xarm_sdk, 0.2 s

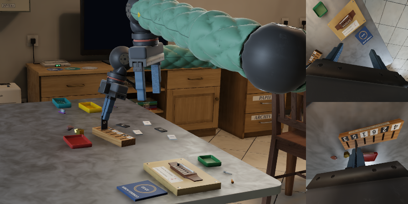R 1017 154 71, 13 29 -95, -91 40 0, 3. L 670 467 252, -8 -4 -100, -8 100 -3, 81. Camera 49 1581 514, 47 -86 -22, -87 -49 3
right.set_servo_cartesian([1017.1, 154.3, 71.0, -179.9, 18.6, -113.8])
right.set_gripper_position(21)
left.set_servo_cartesian([670.1, 466.9, 252.3, -178.3, -4.9, -175.3])
left.set_gripper_position(623)

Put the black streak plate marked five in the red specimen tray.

right.set_servo_cartesian([1004.9, 159.6, 95.0, -178.9, 23.9, -116.0])
right.set_gripper_position(3)
left.set_servo_cartesian([710.8, 433.4, 240.7, -176.6, -11.0, -169.7])
left.set_gripper_position(572)
